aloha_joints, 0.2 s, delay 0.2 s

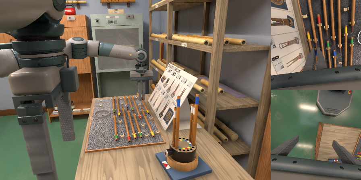R joints 112 50 -88 123 -68 97 -105, 468 -230 278, 0 0 -100, 0 100 0, 128. L joints 98 43 -113 53 -76 80 -83, 743 504 93, 0 3 -100, -100 1 0, 9. Torso joints 616. Base. Camera 567 -526 489, 13 94 -31, 99 -14 -3
[1.713, 0.746, -1.977, 0.922, -1.328, 1.389, -1.443, 0.07, 1.946, 0.866, -1.538, 2.154, -1.191, 1.698, -1.825, 1.00, 0.616, 0.000, 0.000, 0.000]

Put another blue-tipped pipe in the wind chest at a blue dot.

[1.744, 0.717, -1.826, 0.886, -1.115, 1.519, -1.453, 0.00, 1.946, 0.866, -1.538, 2.153, -1.191, 1.698, -1.825, 1.00, 0.616, 0.000, 0.000, 0.000]
